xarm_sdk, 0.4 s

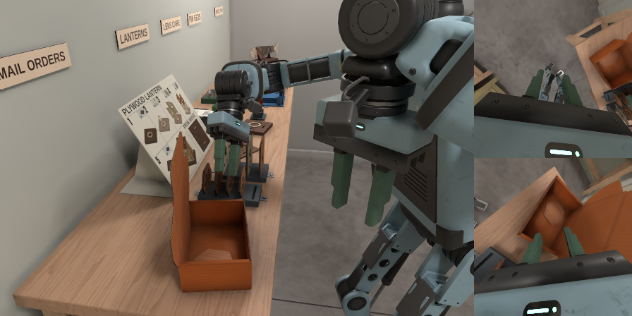R 498 -12 175, 16 60 -78, 64 54 55, 43. L 379 361 317, -1 1 -100, 50 -87 -1, 36. Base. Camera 563 674 549, -12 -89 -45, -99 14 -1
right.set_servo_cartesian([498.2, -12.4, 174.9, 145.1, -17.6, 142.1])
right.set_gripper_position(329)
left.set_servo_cartesian([379.3, 361.5, 316.7, -179.4, 0.0, 30.0])
left.set_gripper_position(278)
base.move(0.0, 0.0, 0.0)

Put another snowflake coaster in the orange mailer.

right.set_servo_cartesian([459.4, -85.4, 185.4, 161.1, -20.6, 111.4])
right.set_gripper_position(236)
left.set_servo_cartesian([379.3, 361.7, 317.0, -179.4, -0.1, 30.0])
